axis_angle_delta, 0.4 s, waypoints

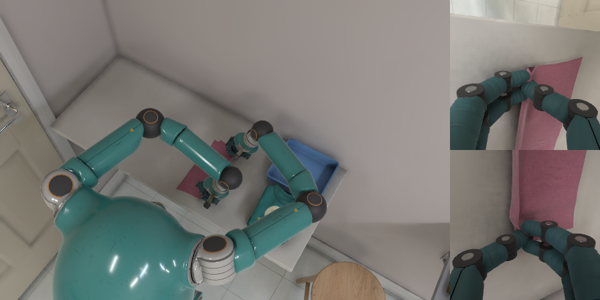R 549 -92 829, 5 42 -91, 10 90 42, 0, tips 0 -5 142, 12 5 144, -12 3 144. L 348 -68 829, 3 41 -91, 10 91 41, 0, tips 0 5 142, 12 -3 144, -12 -4 145. Base. Camera -254 -399 2280, 47 20 -86, 40 -92 1

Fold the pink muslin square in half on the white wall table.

right position: 0.2 0.2 1.1; rotation: -1.00 0.05 -0.01 1.6; thumb: 0.0 2.4 -1.6; index: 0.0 -2.0 -1.0; middle: 0.0 -1.7 -0.9
left position: -0.1 0.3 1.0; rotation: -1.00 -0.01 -0.01 2.1; thumb: 0.0 -2.4 -1.6; index: 0.0 1.8 -1.0; middle: 0.0 2.2 -1.3
base: 0.0 0.0 0.0
